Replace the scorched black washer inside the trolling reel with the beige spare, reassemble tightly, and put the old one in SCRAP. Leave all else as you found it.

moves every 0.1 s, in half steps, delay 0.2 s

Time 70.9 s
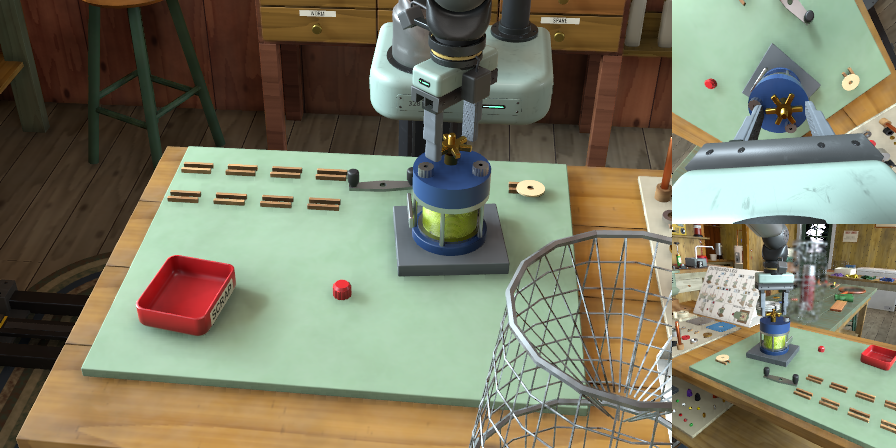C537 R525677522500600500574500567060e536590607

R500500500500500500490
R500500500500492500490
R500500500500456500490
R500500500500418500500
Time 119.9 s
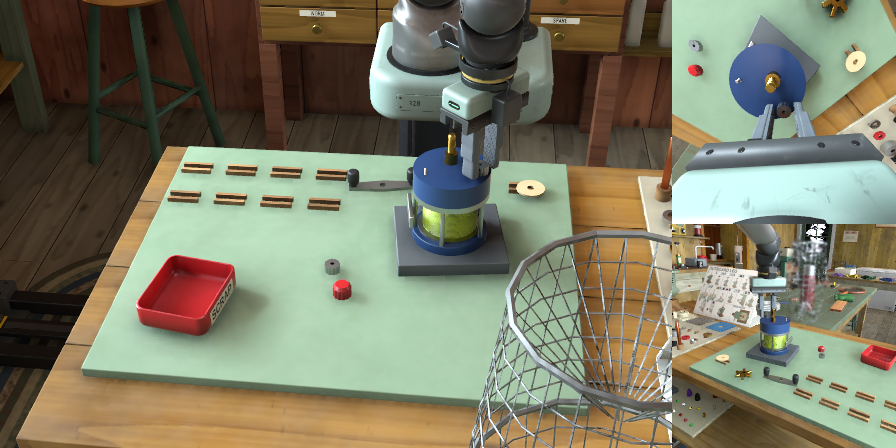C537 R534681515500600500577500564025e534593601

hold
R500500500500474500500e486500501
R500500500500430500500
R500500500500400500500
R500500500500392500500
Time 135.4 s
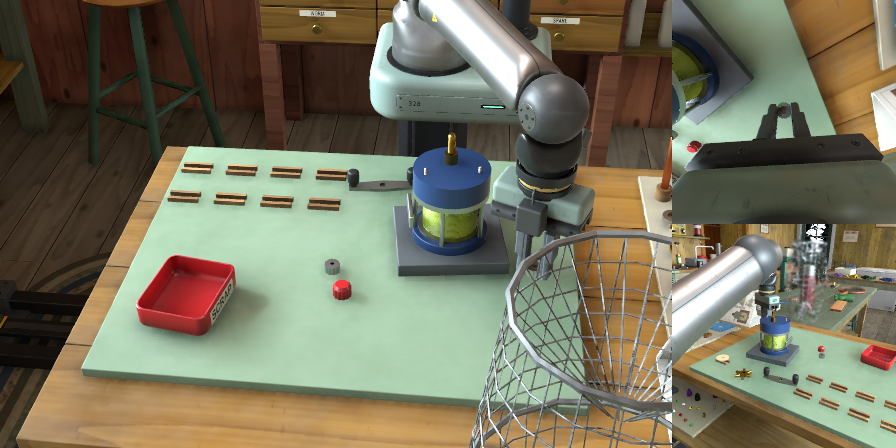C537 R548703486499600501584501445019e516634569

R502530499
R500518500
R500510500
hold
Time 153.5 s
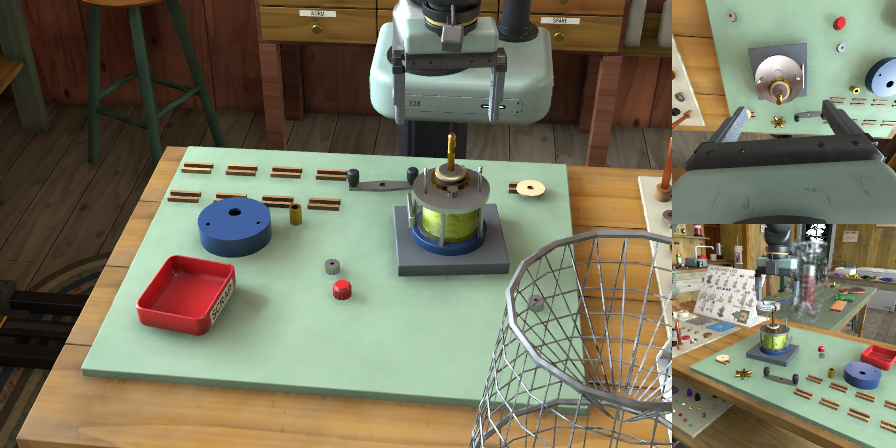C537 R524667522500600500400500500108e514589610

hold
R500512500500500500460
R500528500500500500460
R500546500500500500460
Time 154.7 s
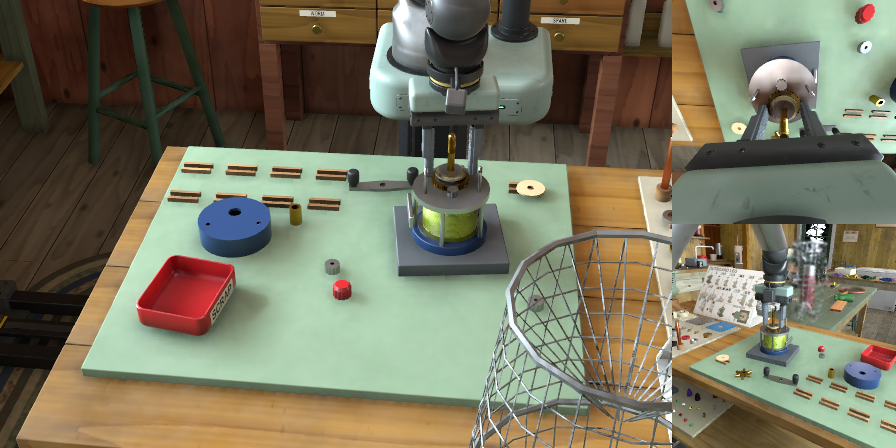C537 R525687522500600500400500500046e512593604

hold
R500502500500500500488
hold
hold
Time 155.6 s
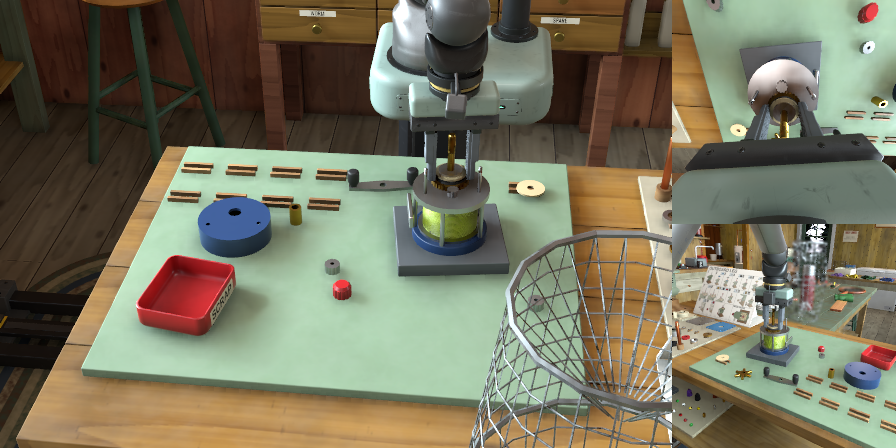C537 R525688522500600500400500500040e512594604

R500444500
R500438500
R500434500
R501434502
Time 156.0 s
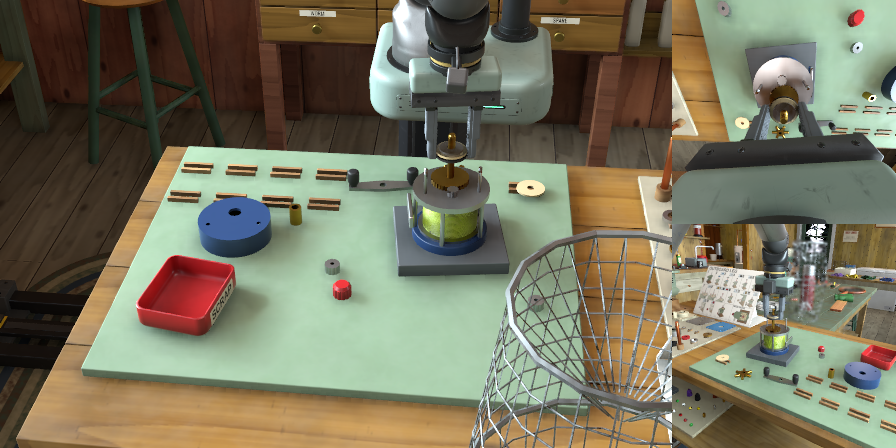C537 R525678522500600500400500500040e513591607

R492442499
R478454497
R454480489
R429508485
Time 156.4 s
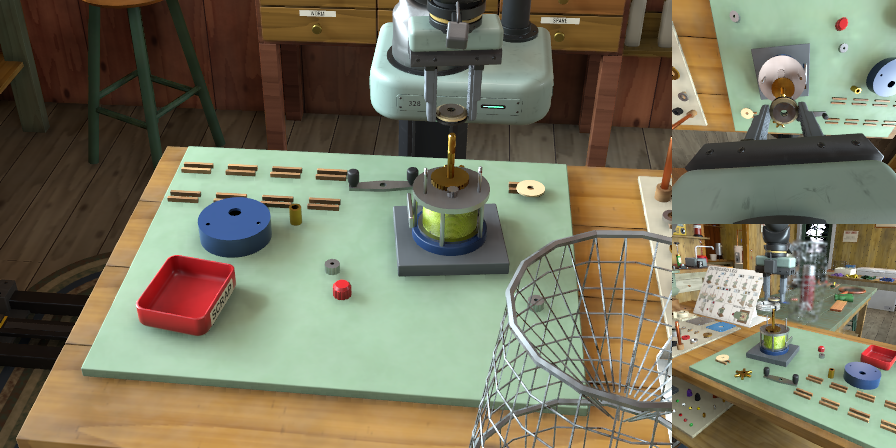C537 R523663521500600500400500500040e514589610

R414534482
R412548483
R415558483
R418562484e455530476
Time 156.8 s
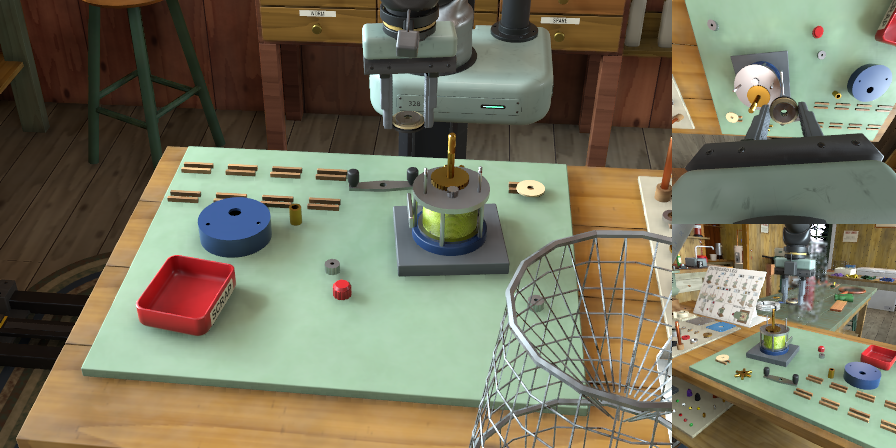C537 R505669518500600500400500500040e507593607

R421566484
R424570484
R426572485
R430574487
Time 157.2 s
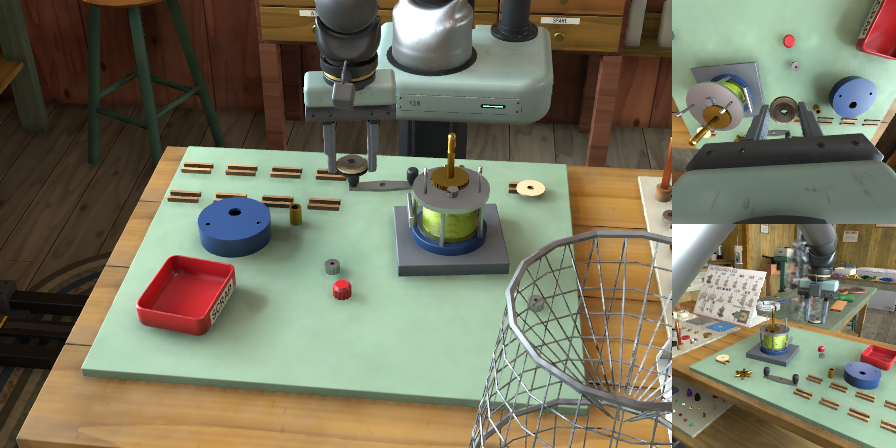C537 R490681515500600500400500500040e500598602

R439576488
R446576488
R458572491
R474564495
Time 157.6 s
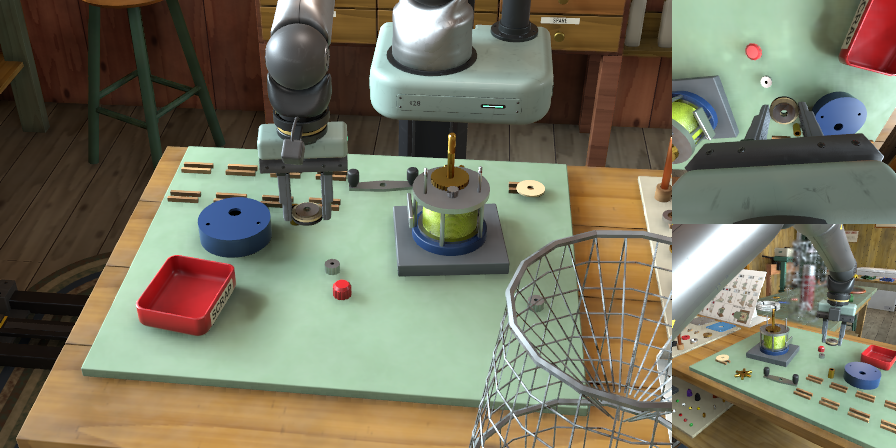C537 R475698512500600500400500500040e492608596

R486552498
R494538499
R500524500
R500514500
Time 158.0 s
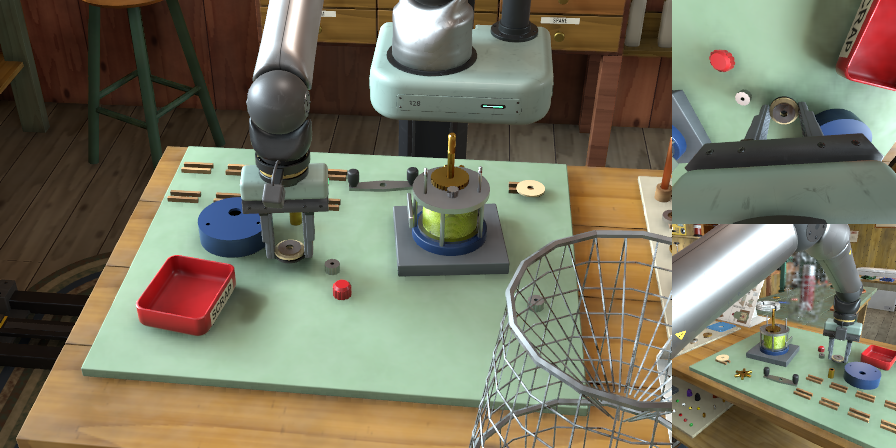C537 R470712511500600500400500500040e487616591

R500506500
hold
hold
R500502500500500500514
hold
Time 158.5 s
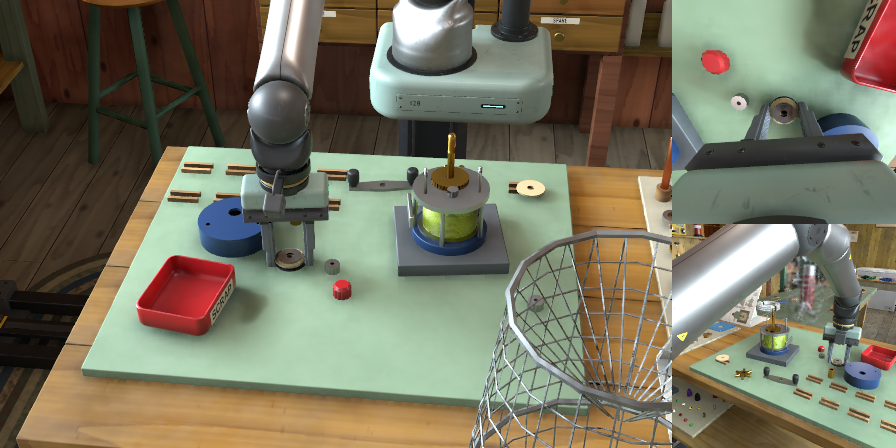C537 R470714511500600500400500500040e487617591

hold
hold
R500498500500524500500
R498492501500566500500e512494499
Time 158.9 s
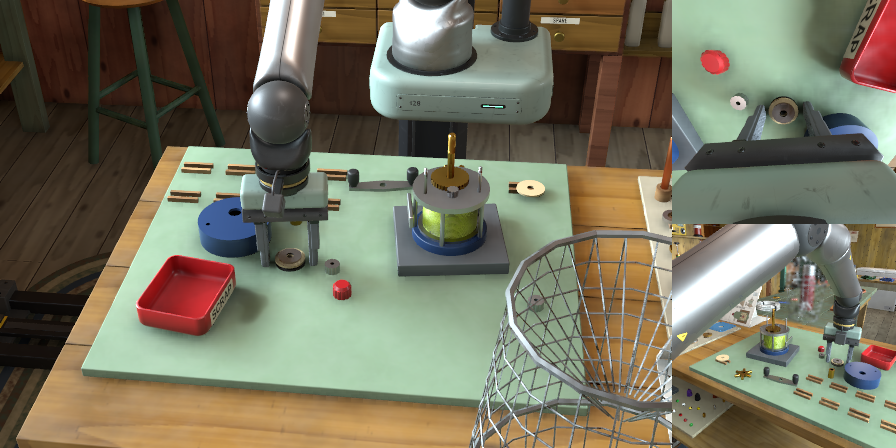C537 R470714511500600500400500500054e487617591

R497490500500570500500
R498494501500536500500
R500498500
hold
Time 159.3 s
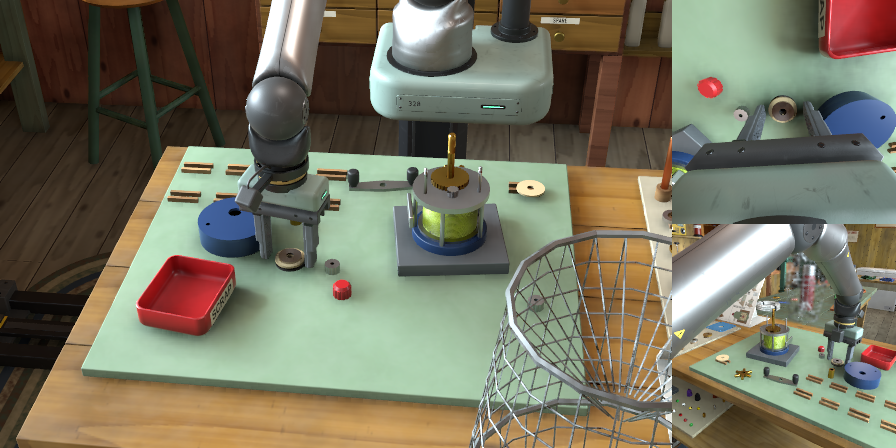C537 R470713511500600500408500538054e489616590

R500500500500500500500
hold
hold
R500500500500500500478
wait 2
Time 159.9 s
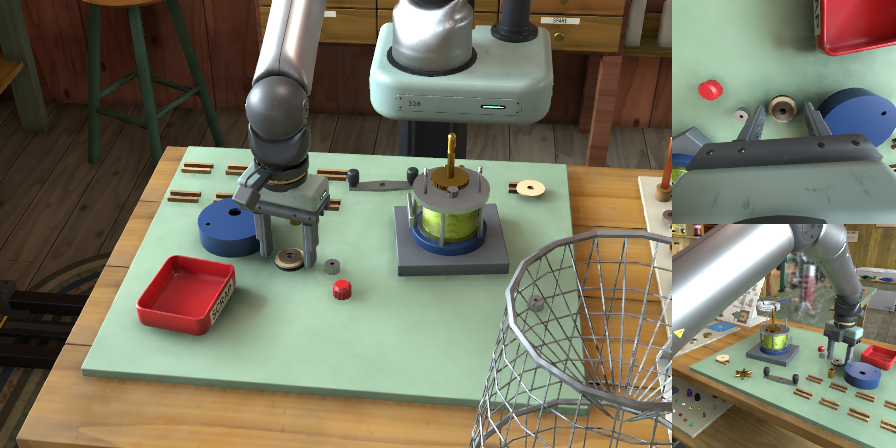C537 R470712511500600500408500539054e489616591

hold
R500494500
R500484500500500500494
R508474507
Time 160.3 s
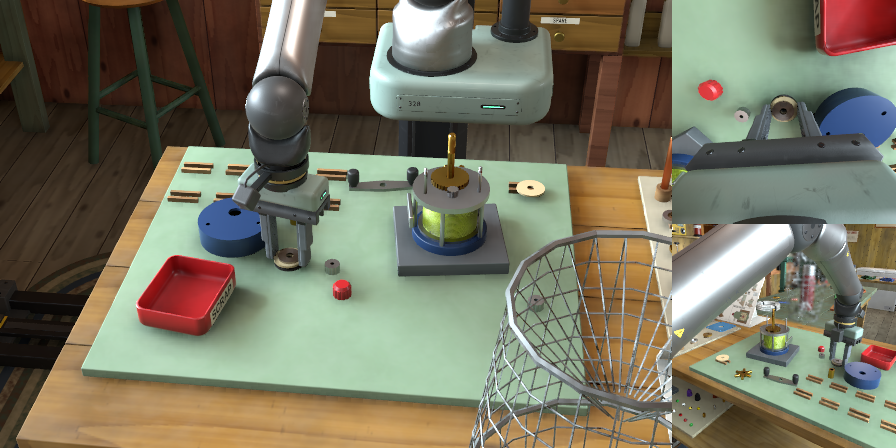C537 R470712511500600500408500539037e489616591

R522468519
R537476533
R551490545
R552508546
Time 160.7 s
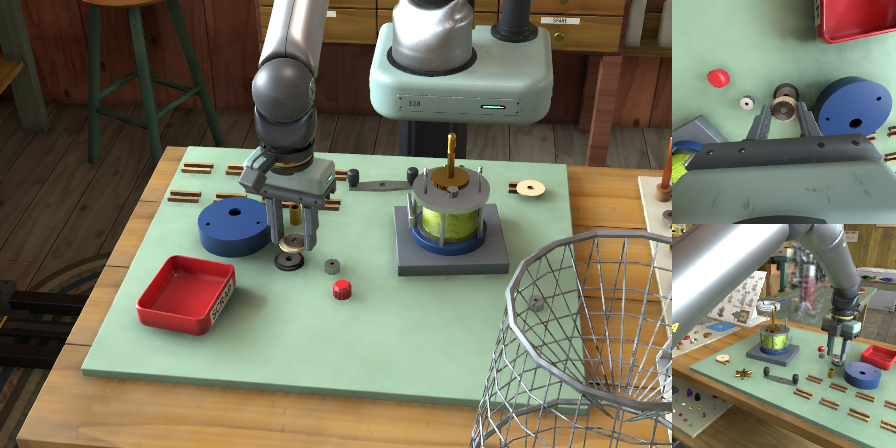C537 R473707514500600500408500539037e491611593

R540522537
R524530522
R512528509
R503522500
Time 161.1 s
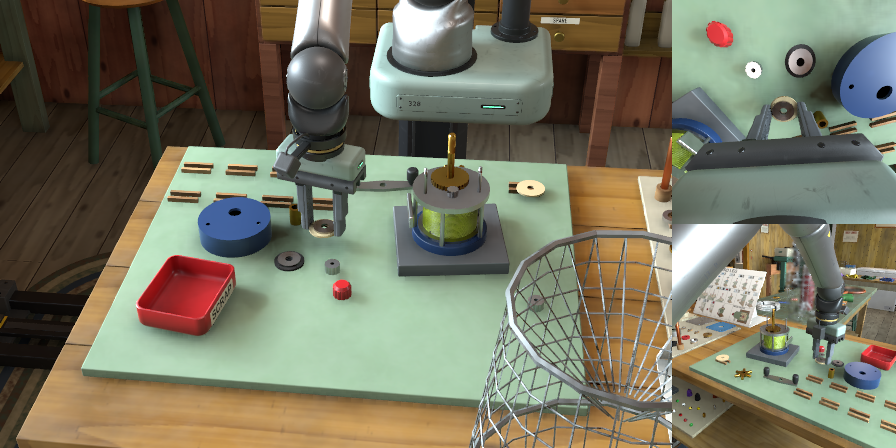C537 R482709523500600500408500539037e496604599

R499516498
hold
R500502500
hold
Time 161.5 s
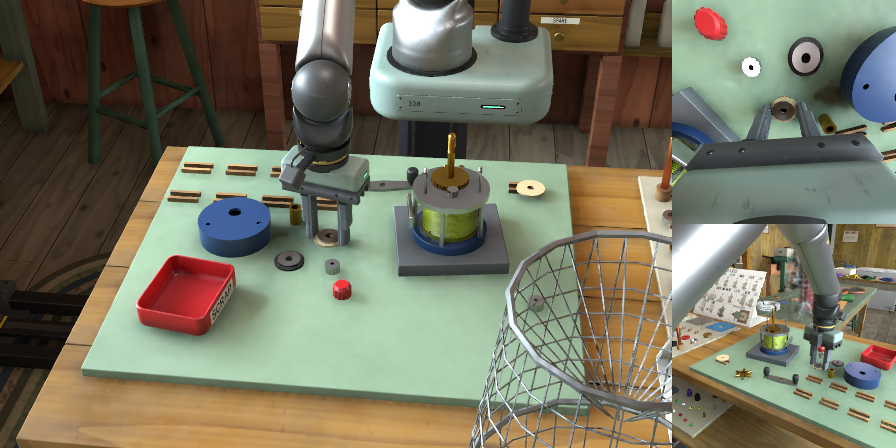C537 R483714523500600500408500539037e496605597

hold
R498500501500500500513
hold
R500500500
hold
R500492500
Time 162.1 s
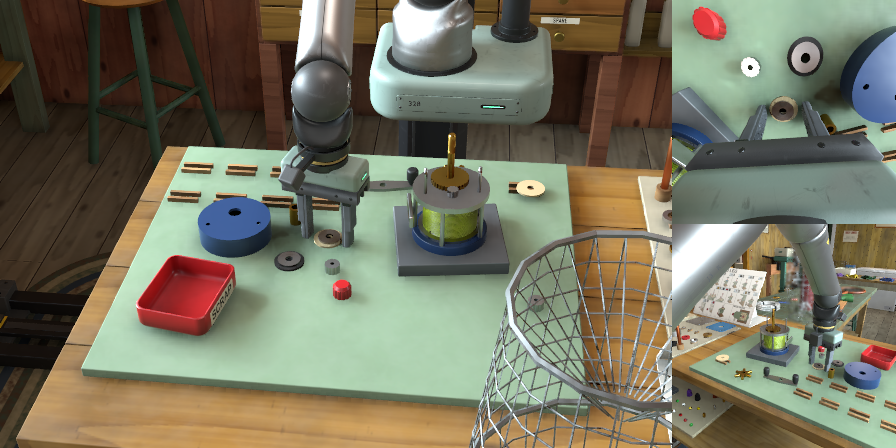C537 R483714523500600500408500539050e495605597

R500476500
R507464512500496500500
R516464535500488500500
R531468559500482500500
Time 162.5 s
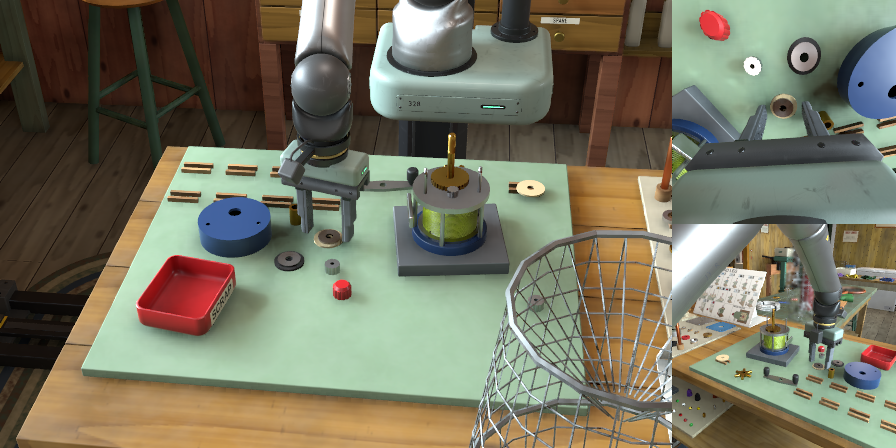C537 R483709524500600500407500538050e496602600

R546476575500476500500
R557482580500472500500
R567488577500470500500
R577492570502470499500
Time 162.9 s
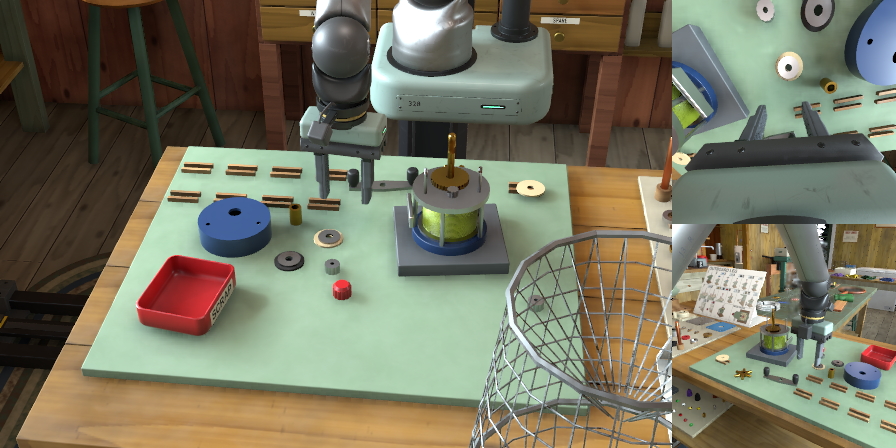C537 R491704537500600499403500524050e500594609

R584494560503470500500e533470541
R590496548501472502500
R596498538500472500500
R602500527502470499500
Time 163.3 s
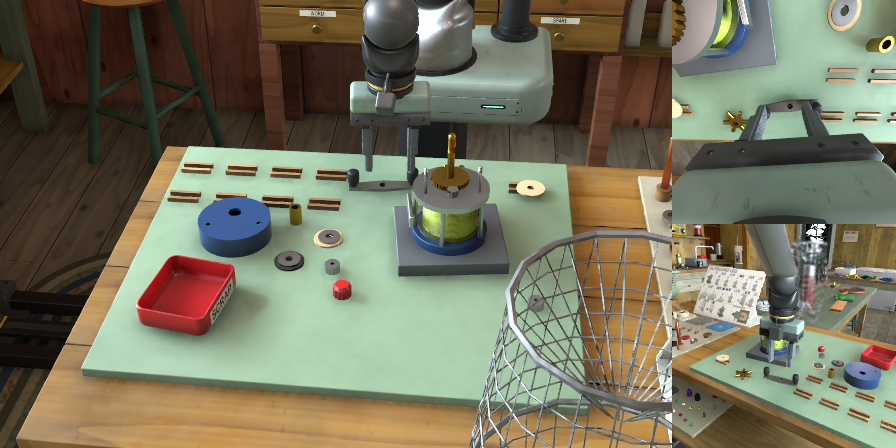C537 R508702551499600500400499501050e508586620

R603500511502470499500
R603502498502470499500
R603504488500470500500
R599506476499472498500
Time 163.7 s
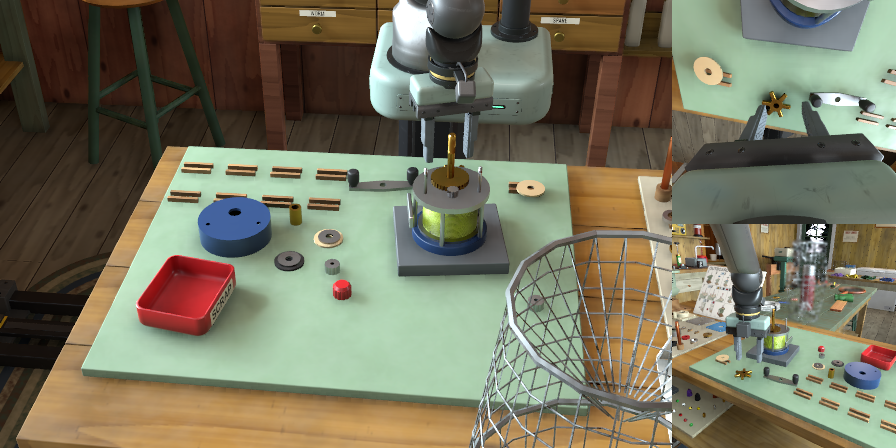C537 R531702556499600500402499479050e516583622

R595508467502472499500
R578510467502474499500
R554512472499478498500
R530508483499486498500e498516474
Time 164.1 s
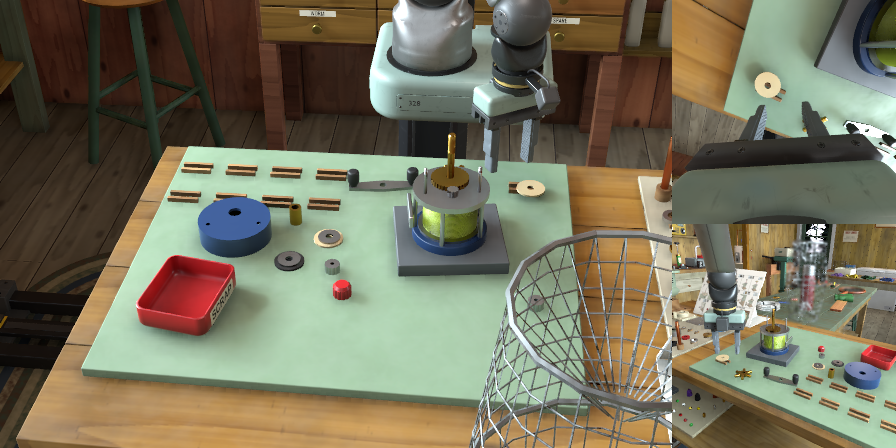C537 R552704550500600500409500458050e520586614

R511504492
hold
hold
R500500500
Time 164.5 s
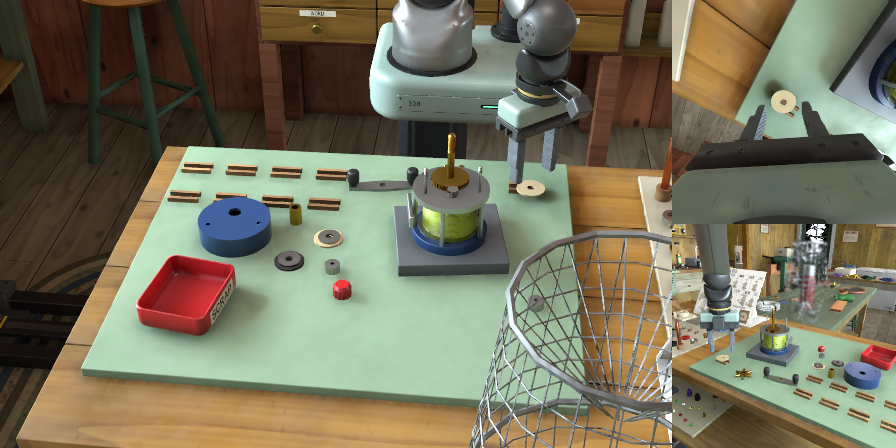C537 R558705547500600500413500450050e521590607

R500510500
R500528500
R501536502
R501528502
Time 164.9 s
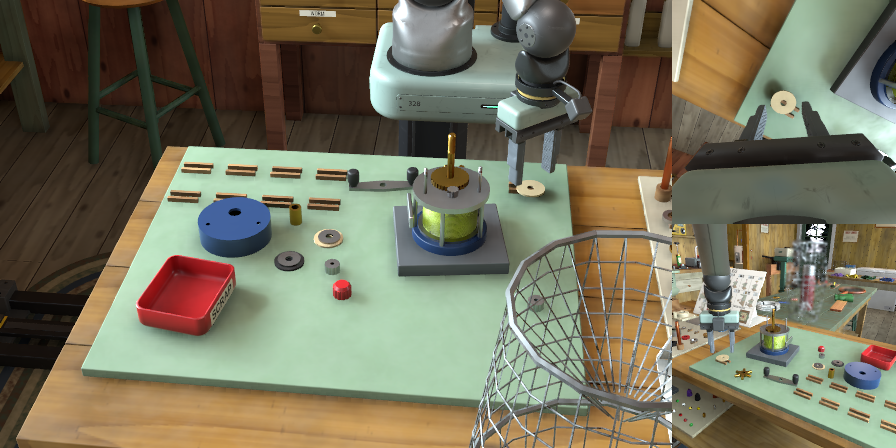C537 R558707547500600500413500450050e521590607

R500514500
hold
hold
R500500500
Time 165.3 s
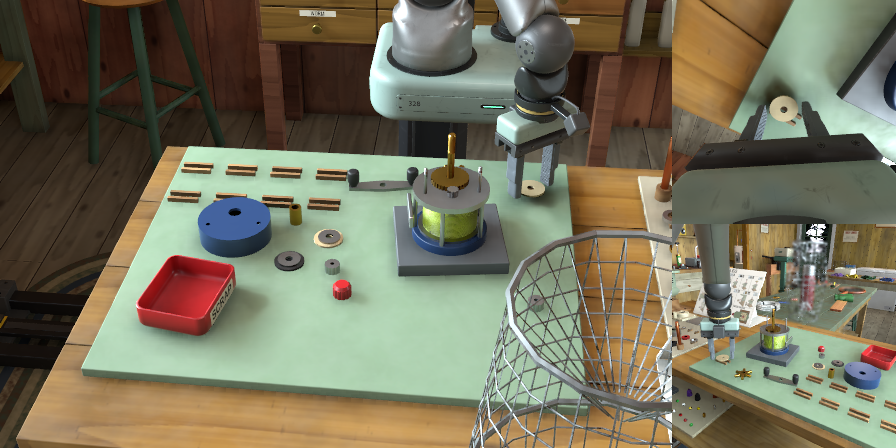C537 R558712548500600500413500450050e521592604

hold
R500500500500500500482
hold
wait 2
R500496500
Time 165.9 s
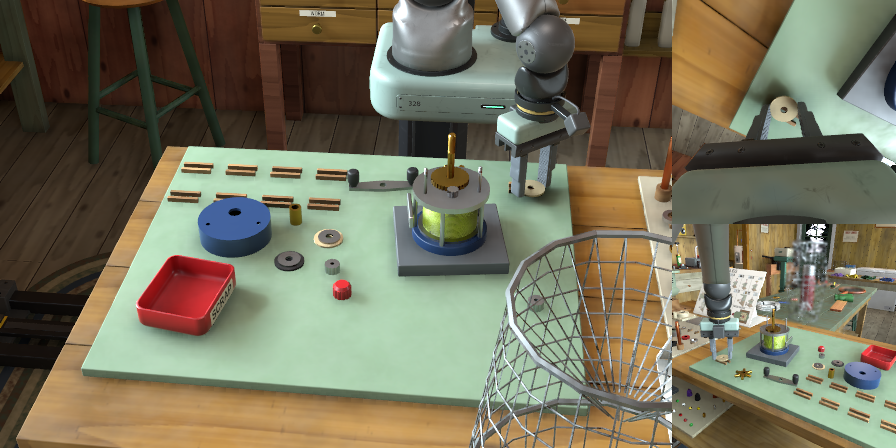C537 R558712548500600500413500450038e521592603

R500488500500500500492
R499472498500502500500
R498454497500508500500
R491436494500514500500
R484420489501518502500
